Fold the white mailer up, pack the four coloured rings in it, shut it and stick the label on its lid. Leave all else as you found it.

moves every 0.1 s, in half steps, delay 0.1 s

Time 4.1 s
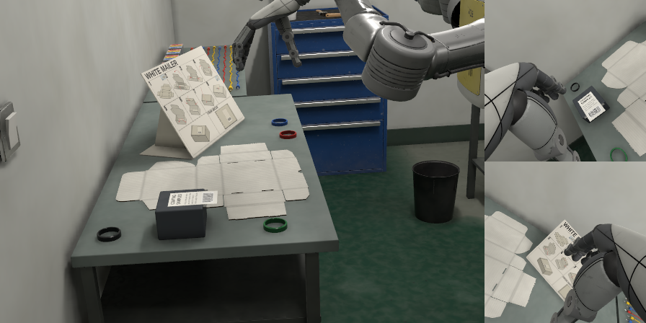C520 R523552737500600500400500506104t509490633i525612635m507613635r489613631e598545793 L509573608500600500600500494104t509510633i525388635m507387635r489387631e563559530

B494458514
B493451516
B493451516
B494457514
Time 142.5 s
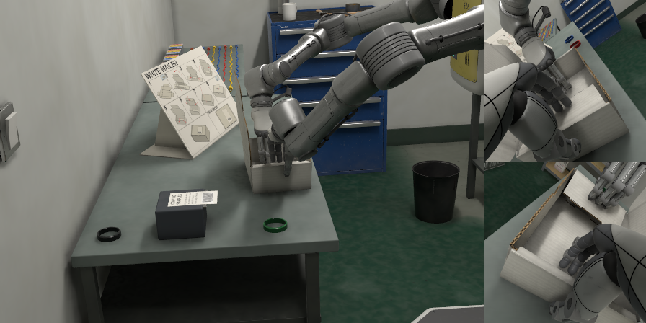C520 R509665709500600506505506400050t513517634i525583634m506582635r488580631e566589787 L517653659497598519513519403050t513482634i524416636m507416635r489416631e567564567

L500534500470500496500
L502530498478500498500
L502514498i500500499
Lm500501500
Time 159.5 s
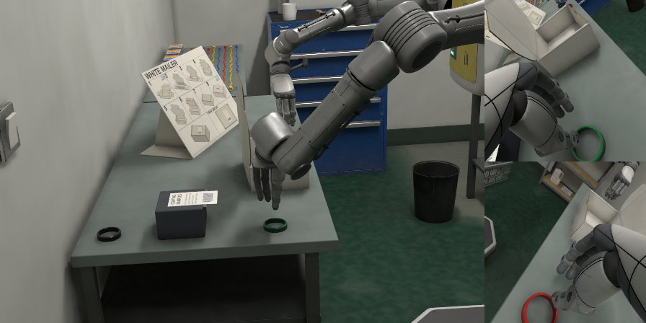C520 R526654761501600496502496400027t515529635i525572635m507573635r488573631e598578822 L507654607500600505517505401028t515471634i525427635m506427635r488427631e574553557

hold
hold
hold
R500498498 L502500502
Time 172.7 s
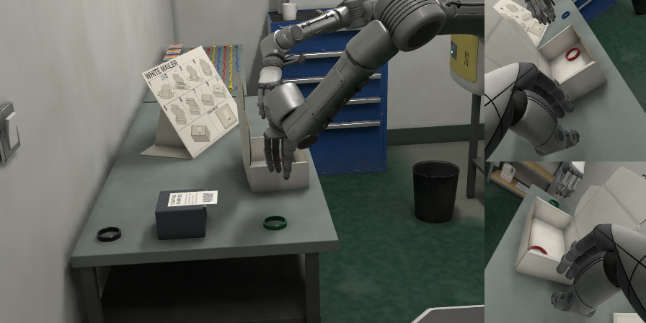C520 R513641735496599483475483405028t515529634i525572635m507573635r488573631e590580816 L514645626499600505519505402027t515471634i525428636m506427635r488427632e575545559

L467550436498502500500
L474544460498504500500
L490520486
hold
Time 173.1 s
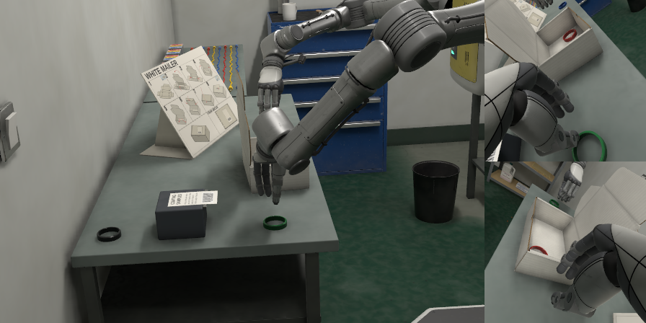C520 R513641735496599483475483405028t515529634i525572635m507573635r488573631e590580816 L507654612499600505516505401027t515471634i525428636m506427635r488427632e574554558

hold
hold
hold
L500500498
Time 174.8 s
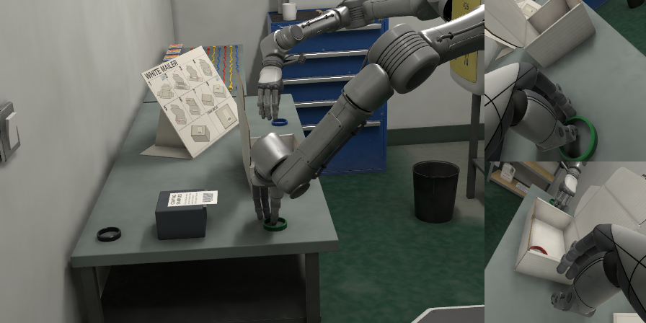C520 R513641735496599483475483405028t515529634i525572635m507573635r488573631e590580816 L506666610499600504516504401011t516464634i525439636m506435635r488438632e572564560

Lt500497500i500498500m500504500r500506500
Lt501496500m500504500
Li500499500m500505500
Lt501495500i500499500m500505500
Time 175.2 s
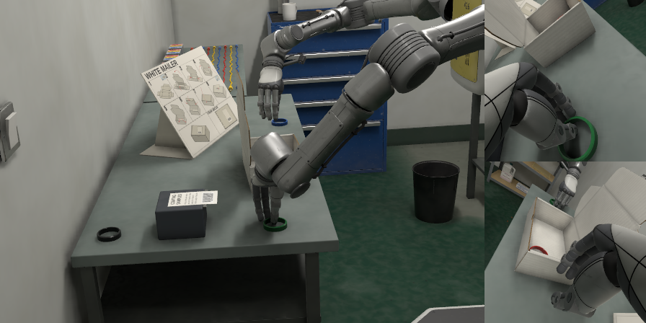C520 R513641735496599483475483405028t515529634i525572635m507573635r488573631e590580816 L506666610499600504516504401008t516462634i525437635m506439635r488444632e572564560

Lt501495500m500505500
L504508504t501494500
L504490504t501493499
L502470502t501493498i500502499
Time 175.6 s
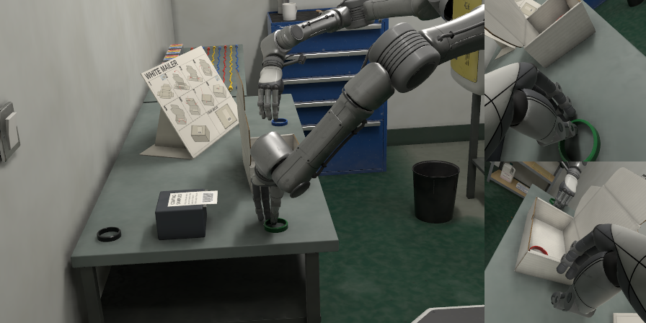C520 R513641735496599483475483405028t515529634i525572635m507573635r488573631e590580816 L506666610499600503516504401002t517459635i525436635m506444636r488445632e572563560

L502452500t501491497i499505499m500504498r500501500
L508446504t501488495i499508498m500506497
L526440530500498500500t501487496
L542436558500496500500t501488496i499506498m499507497
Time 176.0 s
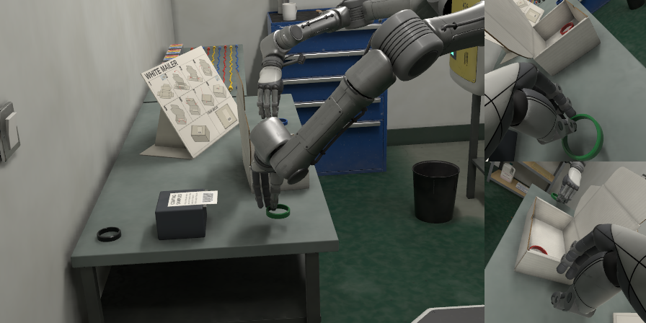C520 R513641735496599483475483405028t515529634i525572635m507573635r488573631e590580817 L508655613499600504517504402000t517456634i525439635m507444635r488446632e574554558

L541442578500496500500t500488496r500501500
L533454588t500488495e486456524
L523462596502498498500t500488495e474466538
L515468600502496498500t500488496
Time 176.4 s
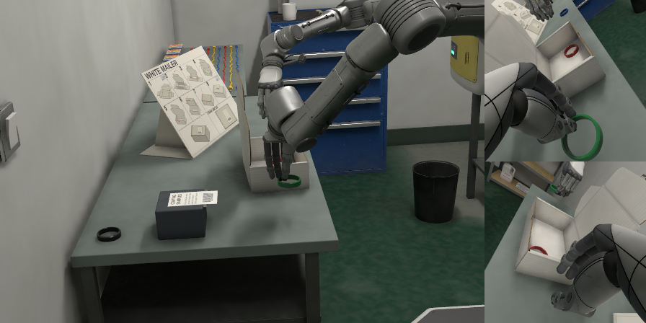C520 R513641735496599483475483405028t515529634i525572635m507573635r488573631e590580816 L515644632499600504520504402000t518456634i524439635m506445635r488446632e572543561

L511474602500496500500t500488496
L509478602500496500500t500488496
L505482604t500488496
L503486604502496500500t499488496
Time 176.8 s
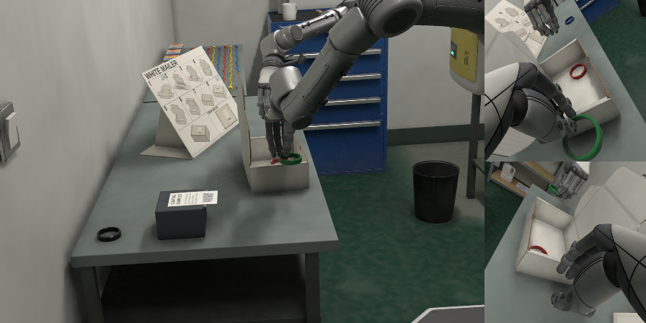C520 R513641735496599483475483405028t515529634i525572635m507573635r488573631e590580816 L517640652500600504522504403000t517456634i524439635m506445635r488446632e567539570

L499492604502496502500t499488496
L497500604500496502500t499488496m500507496
L497512602500496502500t499489496
L499520594502494502500t499489496
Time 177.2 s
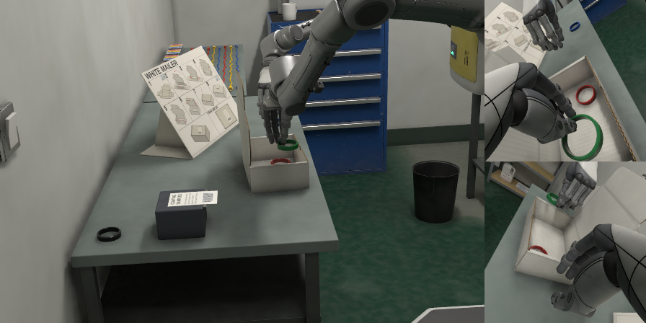C520 R513641736496599483475483405028t515529634i525572635m507573635r488573631e590580816 L516640678499600503525503403000t517456634i524439635m507445635r488446632e556538592

L502514556t499488495
L502504516t499488495
Lt499488496
Lt498489496
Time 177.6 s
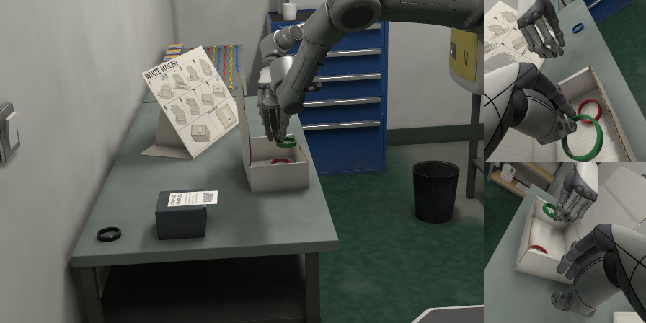C520 R513641736496598483475483405028t515529634i525572635m507573635r488573631e590579816 L516642686499600504527504404000t517456634i524439635m507445635r488446632e554540598

Lt498489496
Lt498488496
L498518500t498488496
L494552498t498488496
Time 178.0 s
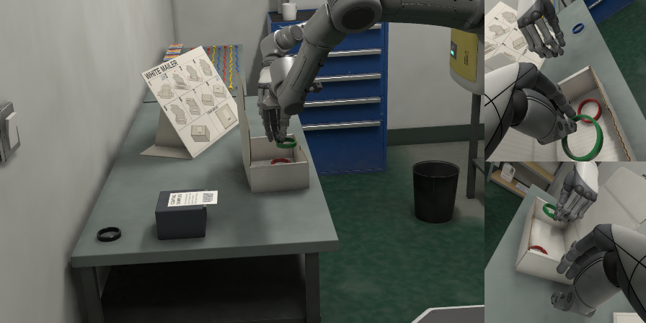C520 R513641736496598483475483405028t515529634i525572635m507573635r488573631e590580816 L515644686499600504527504404000t517456634i524440635m507445635r488446632e554542597

L492574498t498488496
L496578498t498489496
L502568498t498489496
L504556496t498489496
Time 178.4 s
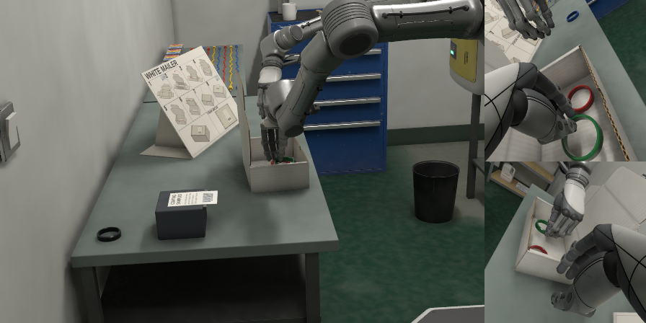C520 R513641736496599483475483405028t515529634i525572635m507573635r488573631e590580816 L514659686499600504527504404000t517457634i524440635m507445635r488446632e552554598

L504536498t498489496
L502514498500500500500t497489496
L502500498t497489496
Lt497489496
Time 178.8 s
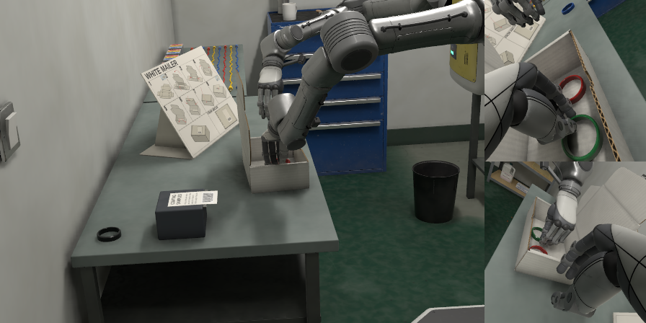C520 R513641736496598483475483405028t515529634i525572635m507573635r488573631e590579816 L514665686499600504527504404000t517457634i524440635m507445635r488446632e552562599

Lt497489496
L502498498t497489496
Lt497489496
Lt497489496
L504498496t497489496
Lt497489496
L502498498t497489496
Lt497489496
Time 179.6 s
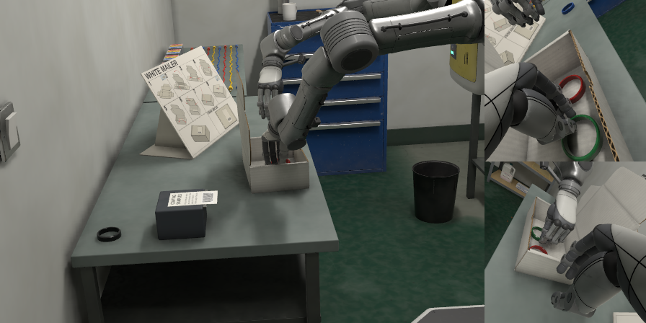C520 R513641736496598483475483405028t515529634i525572635m507573635r488573631e590580816 L514665686499600504527504404000t517457634i524440635m507445635r488446632e552562598

R504500504 Lt497492497i500503499m499505497
R506510536502500500500 L502496498t499497499i500501500m500502499
R505522570506498500500 Lt500501500i500499500m500499500
R507524588506498498500 L502494498r500499500
R511518590504498498500 Lt500501500i500499500m500499500r500498500
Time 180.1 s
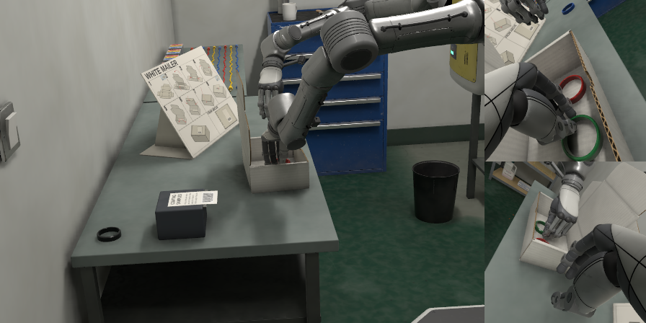C520 R514645746497599486476485404028t515529634i525573635m507573635r488573631e595580819 L514665686499600504527504404000t517458634i524439635m507444635r488446632e552562598

R511514592504500500500 L502496498i500499500m500499500
R511512590506500500500e516492512 L504490498t500503500i500497500m500497500r500496500
R511512590506498498500e516490510 L504456498t499507499i500493500m500491499r500492500
R511510590506498498500e510498506 L502422498t498510500i500489501m500487500r500485500
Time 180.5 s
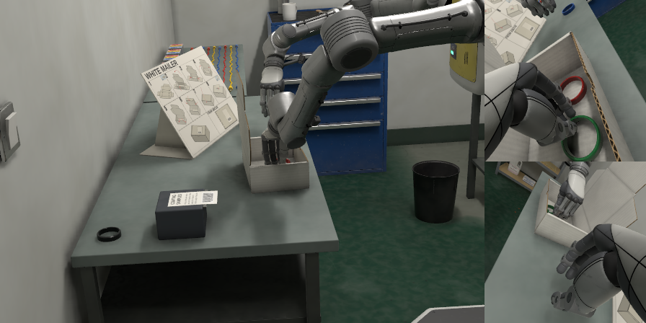C520 R516648767497599488477488403028t515529634i525573635m507573635r488573631e601578823 L514663686499600504527504404005t517460634i524437635m507442635r488443632e552558598

R511510592e508502504 L502406498t498510500i500489501m500487500r500489499
R511512590506498498500e506502502 L504408492r500490500
R511518586508498498500e498508498 L508428466504494502500i500498500
R507522576510498498500e496508496 L515452434508490502500i500501500
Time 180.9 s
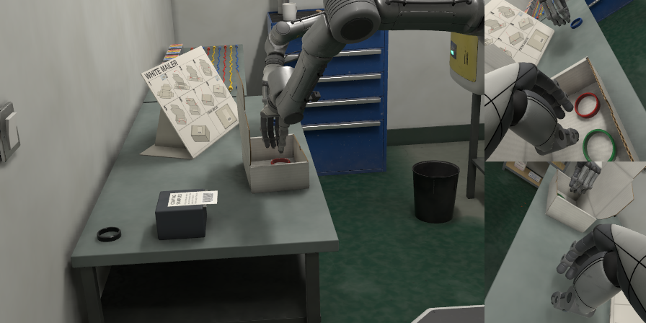C520 R518652788498600492478492403028t515529634i525573635m507573635r488573631e604578825 L515644685498600505528505404028t515470634i524425636m507428635r488429631e555542593

R506512542 L519476412508490502500i500502500
R502502510 L521490406508490502500i500502500
L521496406506492502500
L521502408506492500500
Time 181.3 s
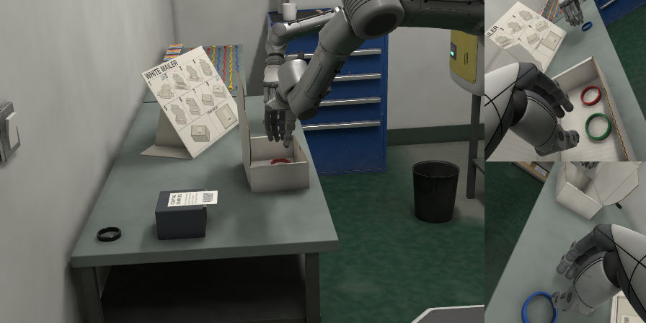C520 R519654797499600495479495402028t515529634i525573635m507573635r488573631e604578825 L518639669495599510535511407028t515471634i524427636m507427635r488427632e562542577

R504498500 L519506410506492500500
L517506408504492502500
L513508406504494502500
L509510412506494500500
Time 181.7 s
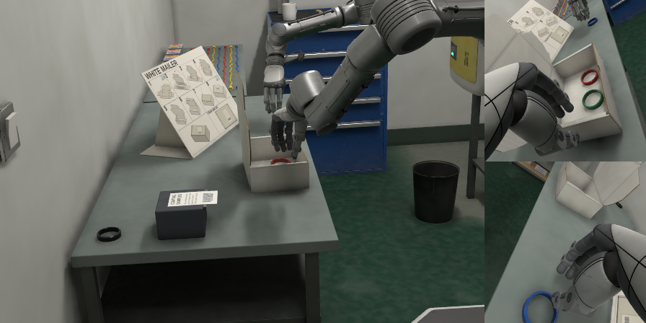C520 R519654797499600495479495402028t515529634i525573635m507573635r488573631e604578825 L521640649493599513540515410028t515471634i524427636m507427635r488427632e574546559

L504508444
hold
hold
hold
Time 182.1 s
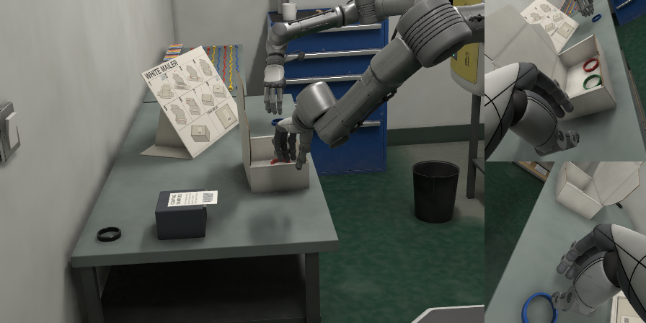C520 R519654796499600495479495402028t515529634i525573635m507573635r488573631e604578825 L522641637493598516542517411028t515471634i524427636m507427635r488427632e582550550

hold
hold
R502494496
hold
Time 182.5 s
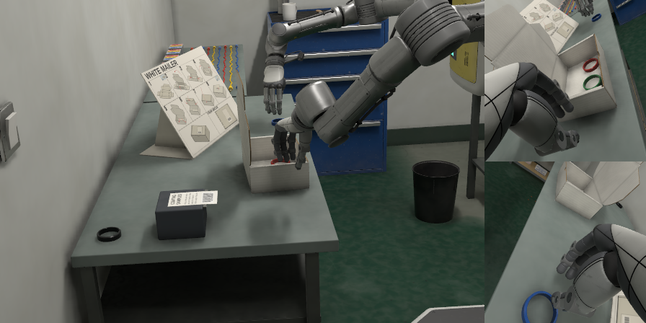C520 R519654797499600495479495402028t515529634i525573635m507573635r488573631e604578825 L522641637493599516542517411028t515471634i524427636m507427635r488427632e582550550

R502496496
hold
R502498498
hold
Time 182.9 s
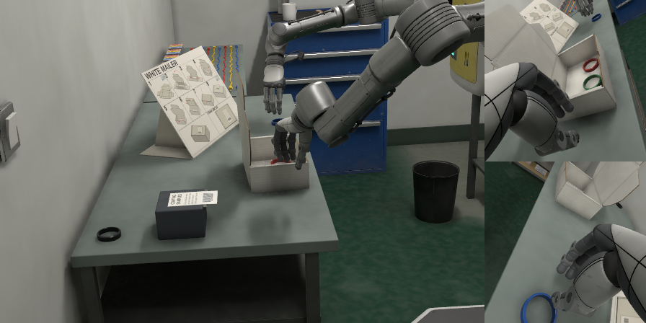C520 R519654796499600495479495402028t515529634i525573635m507573635r488573631e604578825 L522641637493599516542517411028t515471634i524427636m507427635r488427632e582550550

R502508500t501503500i500497500m500497500r500497500
R504524502t501505500i500495500m500495500r500496500
R504534502i500495500r500496500
R502536502t501504500i500495500m500495500r500496500
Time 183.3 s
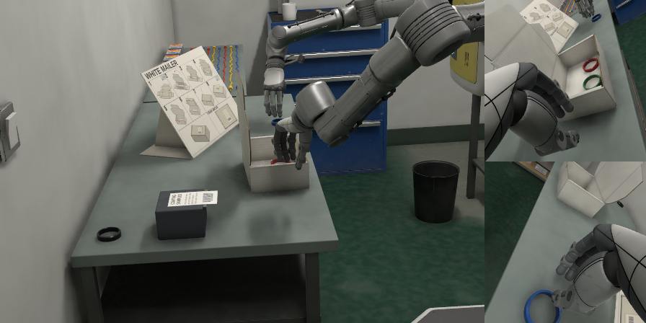C520 R519658797499600495479495402021t516532634i525569635m507569635r488570631e603580824 L522641637493599516542517411028t515471634i524427636m507427635r488427632e582550550

R502538502t501504500i500495500m500495500r500496500
R504538500i500495500m500495500r500496500
R502528500t501504500i500495500m500495500r500496500
R502510498t501504500i500495500m500495500r500496500
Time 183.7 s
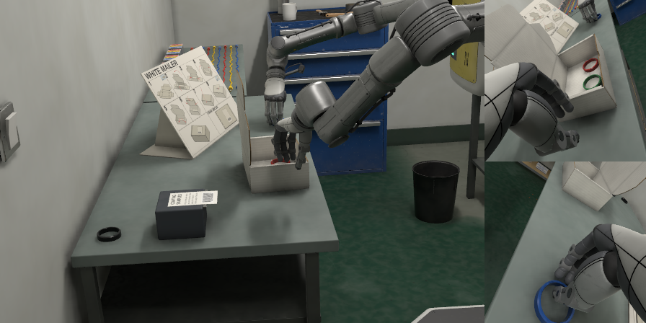C520 R519666798499600495479495402008t516538634i525562636m507563635r488565631e602586822 L522641637493599516542517411028t515471634i524427636m507427635r488427632e582550550

Ri500495500m500495500r500495500
R502508496500500500500t501504500i500494500m500495500r500495500
Rt501505500m500495500r500495500
Rr500495500
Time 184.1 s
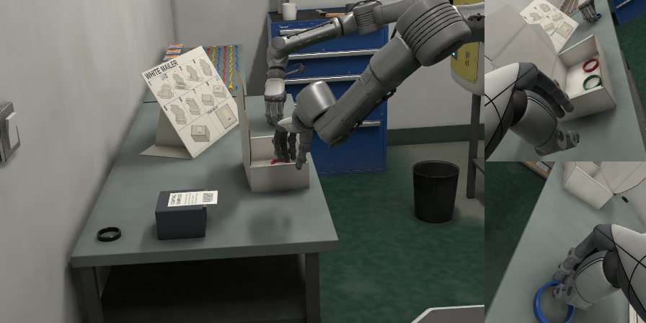C520 R519666798499600496478496402002t517539634i525557636m507558636r488560631e602586822 L522641637493599516542517411028t515471634i524427636m507427635r488427632e582550550

Rt500502500m500499500r500496500
Rt501507498i499496499m499498499r500494500
R502498496t501512496i498493497m499497498
R502478496t502516494i498492496m499496497
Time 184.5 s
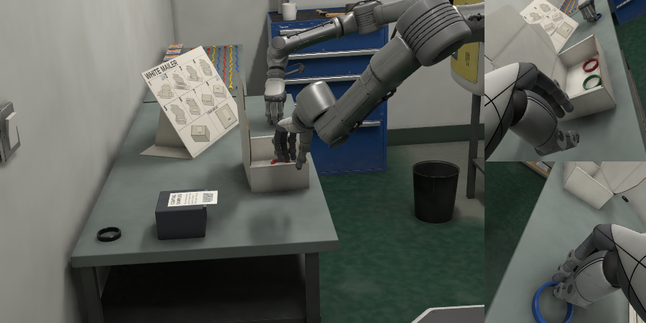C520 R519666797499600496479496402000t517540635i525554636m506556636r488553631e602585822 L522641637493599516542517411028t515471634i524427636m507427635r488427632e582550550

R502456498t501515495
R504444498t501515495i498491497m500495498e504468508
R504442476t501514495e498468506
R500440442500498500500t501513495e494472502
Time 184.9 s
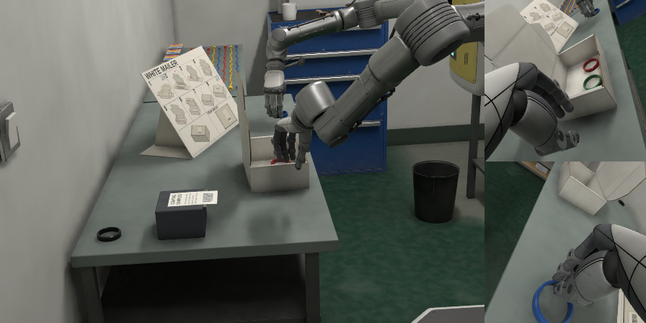C520 R519657797499600496478496402000t517542634i525555636m506556635r488551631e604581824 L522641637493599516542517411028t515471634i524427636m507427635r488427632e582550550

R499444414500496500500t501514495e488478498
R501448404500496500500t501514495e486482496
R503458400500496500500t501514495e480490492
R505466396498496500500t501514495e476498488
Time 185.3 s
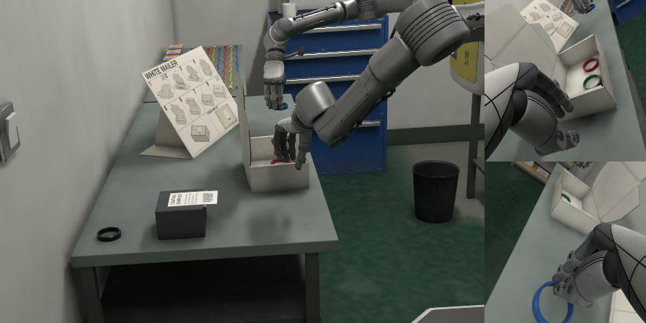C520 R518646778499600496481496402000t517541634i525554636m506555635r488551631e603575825 L522641637493599516542517411028t515471634i524427636m507427635r488427632e582550550

R507474394498494500500t500514495e472506484
R507480394t500514495e466510480
R503482394500496500500t500514495e462512476
R503484392498496500500t500514495e454512470
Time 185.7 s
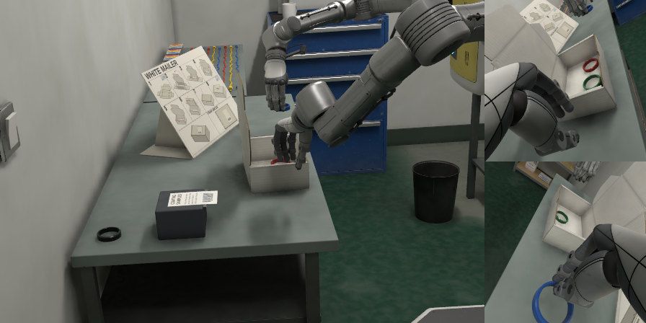C520 R519641752500600497485497401000t517541634i525554636m506555635r488551631e595575821 L522641637493599516542517411028t515471634i524427636m507427635r488427632e582550550

R501488392498496500500t500514495e452514466
R499490392500496502500t500514495e448518460
R495490392500496502500t500514495e442518452
R491494394t500514495
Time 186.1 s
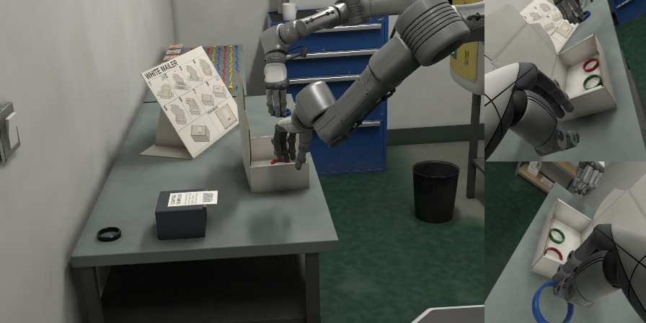C520 R518639728500600496488496401000t517541634i525554636m506555635r488551631e584578812 L522641637493599516542517411028t515471634i524427636m507427635r488427632e582550550

R485496394498498500500t500514495
R481498396498496500500t500514495
R473500398t500514495
R467504400500496502500t500514495
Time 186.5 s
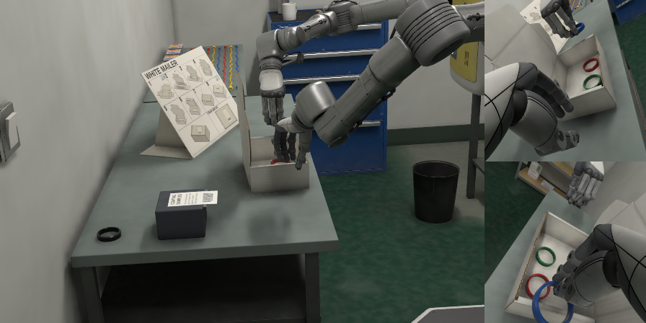C520 R513639705501600496490496401000t517541634i525554636m506555635r488551631e571583797 L522641637493599516542517411028t515471634i524427636m507427635r488427632e582550550

R459510404t499514495e443514410
R453516410498498502500t499514495e447512406
R461512434498498502500t499514495e463512424
R482504472t499514495
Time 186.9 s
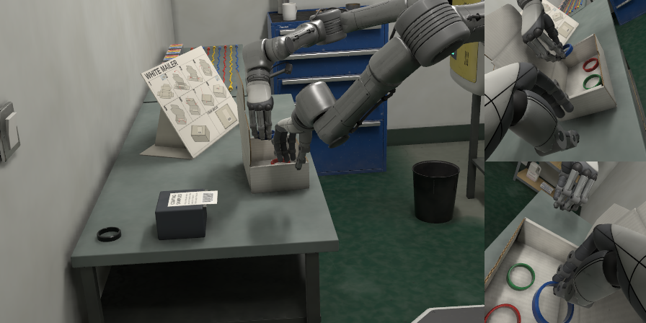C520 R505641687501600496492496400000t517541634i525554636m506555635r488551631e562585782 L522641637493599516542517411028t515471634i524427636m507427635r488427632e582550550

R498500498t499514495
Rt499514495
Rt499514495
R502498502t499514495
